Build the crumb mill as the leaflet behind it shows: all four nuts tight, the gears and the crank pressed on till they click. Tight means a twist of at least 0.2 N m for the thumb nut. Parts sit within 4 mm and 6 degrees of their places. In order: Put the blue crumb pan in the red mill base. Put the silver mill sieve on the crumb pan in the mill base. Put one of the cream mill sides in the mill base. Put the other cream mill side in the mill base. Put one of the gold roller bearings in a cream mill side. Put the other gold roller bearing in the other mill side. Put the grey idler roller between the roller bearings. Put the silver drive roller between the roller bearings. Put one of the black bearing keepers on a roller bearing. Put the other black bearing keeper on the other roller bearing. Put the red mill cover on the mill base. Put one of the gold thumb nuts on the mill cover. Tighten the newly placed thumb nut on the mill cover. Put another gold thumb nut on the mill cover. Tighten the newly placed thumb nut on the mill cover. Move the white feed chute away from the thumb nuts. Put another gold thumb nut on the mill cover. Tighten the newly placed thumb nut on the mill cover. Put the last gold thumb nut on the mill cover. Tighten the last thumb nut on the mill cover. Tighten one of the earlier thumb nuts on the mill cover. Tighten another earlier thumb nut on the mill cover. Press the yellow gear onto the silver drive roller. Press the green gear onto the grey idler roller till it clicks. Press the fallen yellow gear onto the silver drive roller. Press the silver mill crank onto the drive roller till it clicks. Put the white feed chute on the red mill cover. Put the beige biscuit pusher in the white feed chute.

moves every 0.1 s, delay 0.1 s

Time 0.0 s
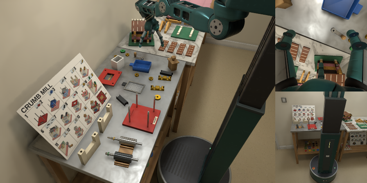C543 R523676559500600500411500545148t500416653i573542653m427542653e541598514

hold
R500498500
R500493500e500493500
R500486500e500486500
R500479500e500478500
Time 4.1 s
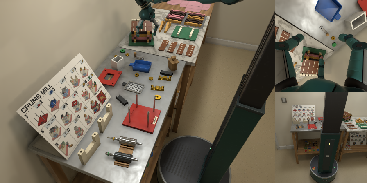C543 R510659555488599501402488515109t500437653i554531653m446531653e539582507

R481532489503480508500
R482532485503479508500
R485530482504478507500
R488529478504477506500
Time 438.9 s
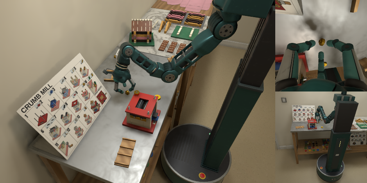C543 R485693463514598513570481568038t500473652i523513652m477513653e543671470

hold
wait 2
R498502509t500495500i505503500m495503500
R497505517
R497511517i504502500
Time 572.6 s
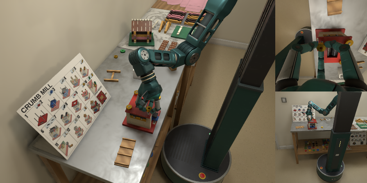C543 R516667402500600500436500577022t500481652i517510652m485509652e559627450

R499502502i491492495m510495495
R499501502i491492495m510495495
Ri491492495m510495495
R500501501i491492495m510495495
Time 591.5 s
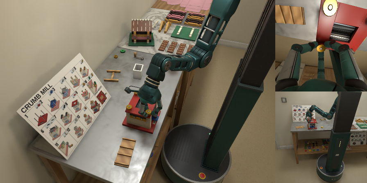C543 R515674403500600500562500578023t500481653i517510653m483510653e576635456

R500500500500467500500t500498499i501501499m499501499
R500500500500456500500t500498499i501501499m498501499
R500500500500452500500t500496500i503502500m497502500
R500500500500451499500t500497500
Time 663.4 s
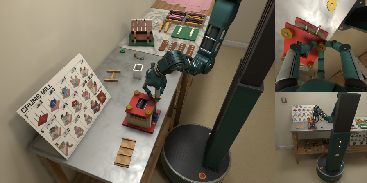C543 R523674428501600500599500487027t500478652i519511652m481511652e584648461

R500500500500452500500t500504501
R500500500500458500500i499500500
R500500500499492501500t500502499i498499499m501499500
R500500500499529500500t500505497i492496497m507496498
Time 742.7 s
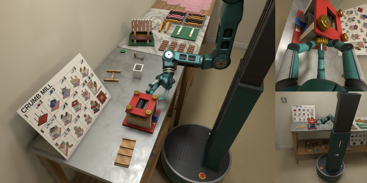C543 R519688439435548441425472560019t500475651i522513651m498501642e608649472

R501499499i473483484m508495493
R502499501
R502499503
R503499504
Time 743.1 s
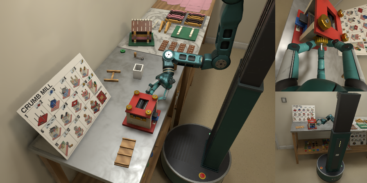C543 R519688439435548441425472560019t500475651i523513652m498501642e608649472

R503499506
R503499506
R503499505
Rt499522490m509495492
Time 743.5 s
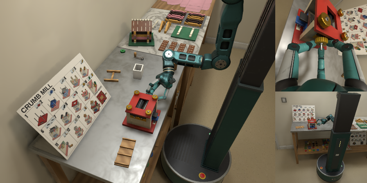C543 R519688440435548441425471559019t500475651i523513652m498501642e608649471

hold
hold
R502499503
R501499500
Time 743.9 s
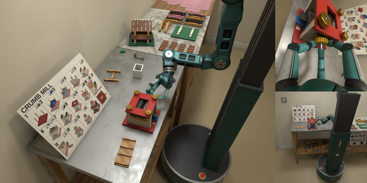C543 R519688441435548441425471560019t500475651i523513652m498501642e608649471

R500499497
R500499497
hold
Rt499522490i472484485m509495491
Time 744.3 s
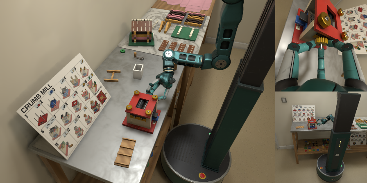C543 R519688440435548441425471560019t500475651i522513652m498501642e608649471

hold
hold
Rt500511496i485492494m505497496
Rt500499500i499500500m500500501
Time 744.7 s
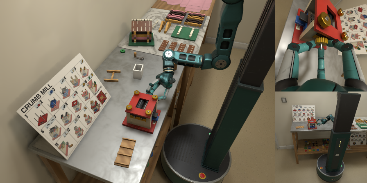C543 R519688440435548441425471560020t500475652i523513652m498501642e608649471

Ri501500500m499500500
Rt500499500i501500500m499501500
Rt500499499i501501499m499501499
Rt500498499i501501499m499501499
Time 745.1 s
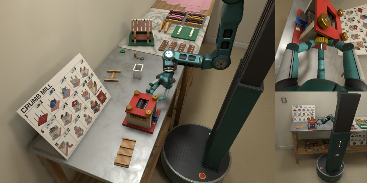C543 R519688440435548441425471560026t500472652i525515652m495503643e608649471

Rt500498500i502501500m498501500
Rt500498500i502501500
Ri501500500
Ri499499500
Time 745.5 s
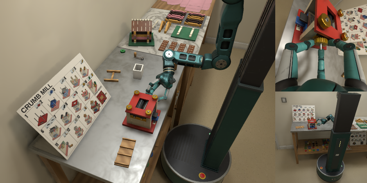C543 R519688440435548441425471560030t500469651i527515652m493504643e608649471

R500500500t500502500
hold
Rt500502500
hold
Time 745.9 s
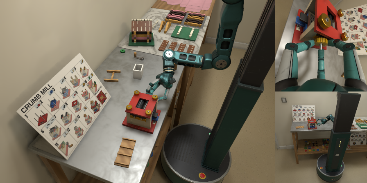C543 R519688440435548441425471560028t500471652i525515652m493504643e608649471

hold
Rt500501500
hold
hold
Rt500501500
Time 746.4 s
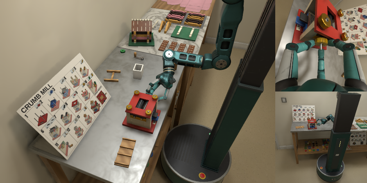C543 R519688440435548441425471560027t500472652i525515652m493504643e608649472

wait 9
Rt500501499
hold
hold
hold
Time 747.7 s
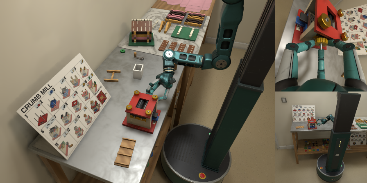C543 R519688440435548441425471560027t500472651i525515652m493504643e608649472

R504500509
R506499520i501500500m499501500
R503499528502501502500t500498500i501501500m488507505
R497498532504501503500t500497501i502501500m484509507
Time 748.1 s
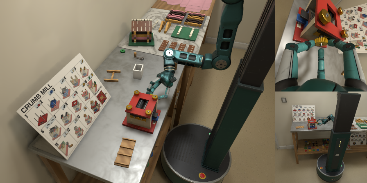C543 R521687448434548442426470560030t500472651i526515652m491505644e608649470

R486496533508499505500m484509507
R476495533512498507500t500498501m490506504
R470494533515498507500m494504503
R468493533516497507500
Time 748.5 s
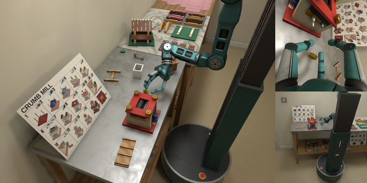C543 R514686460431549447428457554044t500469652i527516652m476514651e599650473

R467492534516497507500m498501501
R467491534516497507500
R467490535517497507500
R468490536517496506500
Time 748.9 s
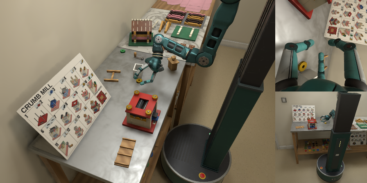C543 R499682475428553455431438537046t500469652i527516652m473515652e585649480

R469490537517496505500
R471490538517496505500
R473491540517496504500
R474491542517496503500
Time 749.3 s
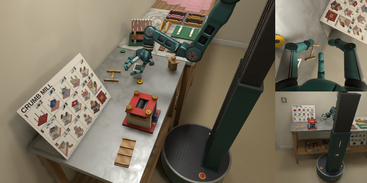C543 R486678492426557464435425515046t500469652i527516652m473515652e573645487

R477491543517495502500
R480492544517495502500
R483493546517495501500
R486494547517494499500
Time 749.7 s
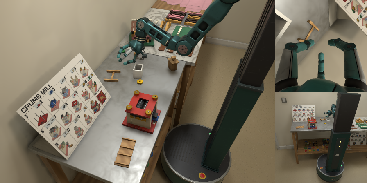C543 R476675511426562474438422490046t500469652i527516652m473515652e562639494

R490495548517494498500
R493496548517494498500
R496496548517494498500
R498497548517495497500
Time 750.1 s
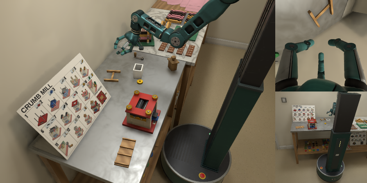C543 R471673533430569483438429465046t500469652i527516652m473515652e555633502

R501498547516495496500
R502497546516494496500
R502497545517494496500
R503496544517495497500
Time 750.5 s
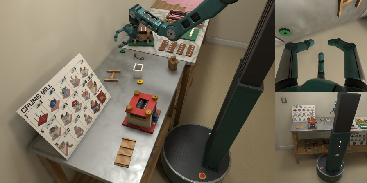C543 R472672554435576494440444444046t500469652i527516652m473515652e551627509

R502495541517495498500
R501496538516495498500
R498499532515496499500
R496503525513497500500
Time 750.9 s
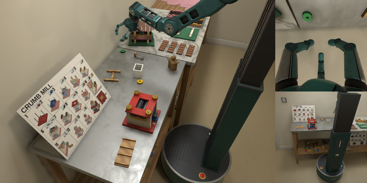C543 R472671572438578507443462427046t500469652i527516652m473515652e549623513

R498503513
R499501504
R500500500501500501500
hold
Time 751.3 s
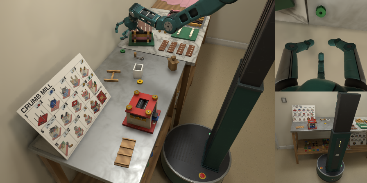C543 R471671577437577513445468423046t500469652i527516652m473515652e549622514

R500500499500500500500
hold
hold
R500505500e500505500
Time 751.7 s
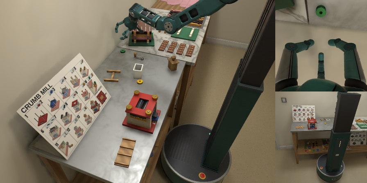C543 R471671577437577513445468423046t500469652i527516652m473515652e549622514

R500512500e500512500
R500520500e500518500
R500525500e500520500
R500524500e500520500
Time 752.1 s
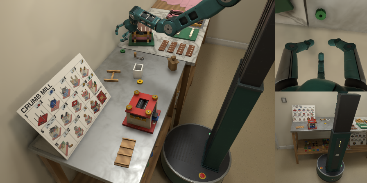C543 R471678577437577513445468423046t500469652i527516652m473515652e549629514

R500521500e500520500
R500520500e500520500
R500519500e500520500
R500516500e500520500
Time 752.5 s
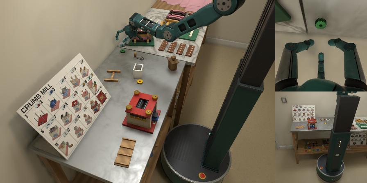C543 R471688577437577513445468423046t500469652i527516652m473515652e549638514

R500510500e500518500
hold
R500500500
hold
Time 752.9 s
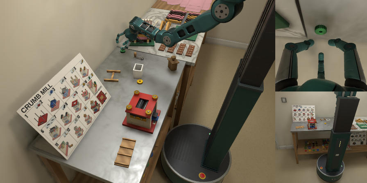C543 R471691577437577513445468423046t500469652i527516652m473515652e549642514

hold
hold
hold
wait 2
R500503500500496500500
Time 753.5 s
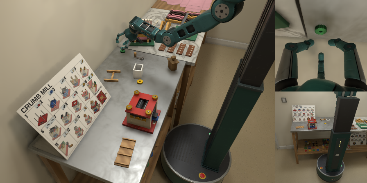C543 R471691577437577513445468423046t500469652i527516652m473515652e549642514

R501506500500493500500
R501506501500493500500
R500507500500494500500
R500512500500496500500
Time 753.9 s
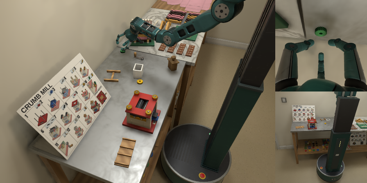C543 R472694577436577507452468418046t500469652i527516652m473515652e550642515

R501516500
R500516500
R500513500
R500507499
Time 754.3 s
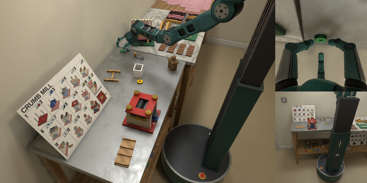C543 R472700577436577505454468417046t500469652i527516652m473515652e549641516

hold
hold
Rt500502500i498499500m502499500
R500501500t500508500i493496500m507496500
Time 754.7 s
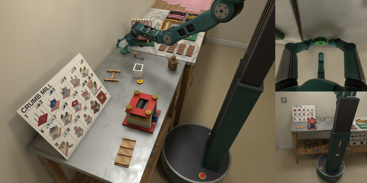C543 R472701577436577506454468417046t500469652i527516652m473515652e550641516

Rt500503500i498499500m501499500
Rt500504499i494496498m507496498
Rt500509496i486492494m513492494
Rt500516493i479488489m520488489
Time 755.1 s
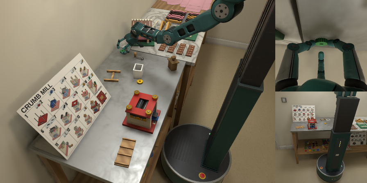C543 R472701577436577506454468417034t500473652i523513652m482511650e549641516

Ri481489490
Rt500512496i486492495m504498499
Rt500508498i492496498m492505506
hold
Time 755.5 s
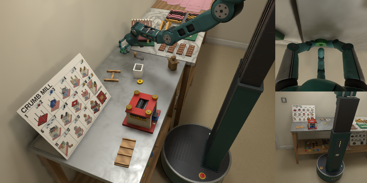C543 R472701577436577506454468417024t500474652i523513652m492504646e549641516

R500499500t500507498m494503503
R500498500
R500495500
R500489500
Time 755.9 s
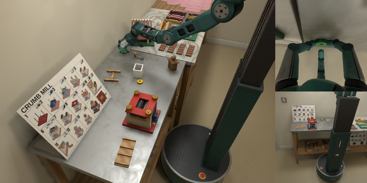C543 R472701577436577506454468417029t500474652i523513652m487508649e550641516

R500482500
R500476499
R500474495498500500500
R499483485495502499500
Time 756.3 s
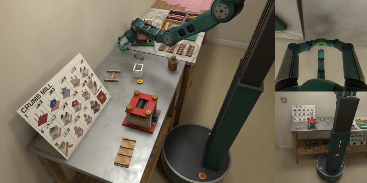C543 R472691576436577505454467417029t500474652i523513652m487508649e550642515

R498494473492504498500t500508497i489493496m501499499
R494500462488506499500t500510496i487492494m504498498
R490501454486507501500t500512495i485491493m506497497
R488501450485507502500t500514495i483490492m506496497
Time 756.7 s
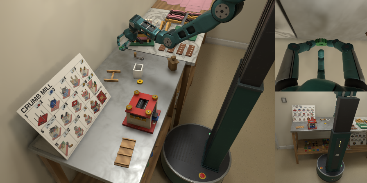C543 R470689563437578499448457426027t500474652i523513652m489506648e549645510

R488501449484506503500t500515494i481489491m506496497
R488499448484506503500t500517492i479488489m506497496
R489499448484506503500t500516493m504498497
R491499448484505504500m502499499
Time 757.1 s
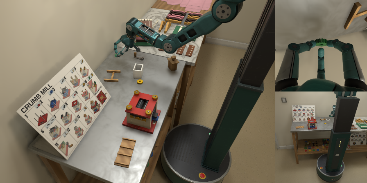C543 R465689540434574488443440443021t500475652i523513652m496502643e549649502

R493499447484505504500
R496498447484505504500
R499499447483504503500
R503500448482504502500
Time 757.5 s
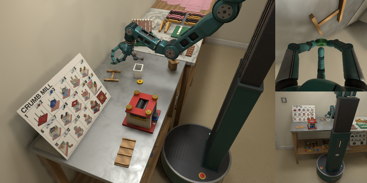C543 R463688517428566478443426464020t500475652i522513652m497502643e552654495

R506500448482503502500
R510500448482503502500
R514500450482503501500
R519500452481503500500
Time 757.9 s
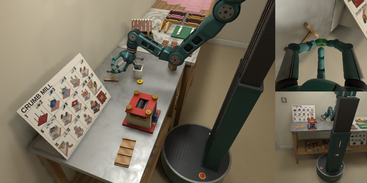C543 R466688493425557466443419489020t500475652i522513652m497502643e560660488

R523501454481503499500
R527502457482503499500
R531501460482502498500
R535501463481502498500
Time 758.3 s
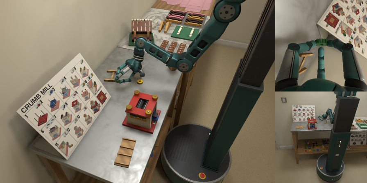C543 R479688471424547454441421517020t500475652i522513652m497502643e572666482

R538500465482503497500
R540500469483503497500
R539499473484503497500
R536499477486503497500
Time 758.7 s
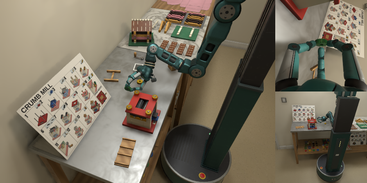C543 R494688459424539448439430537020t500475652i522513652m497502643e590670476

R532499481488503497500
R528499485490502497500t500513495i483489492m497502502
R524499488492502498500t500508497i489493495m491505505
R518499490494502498500t500506498i491494497m490506506
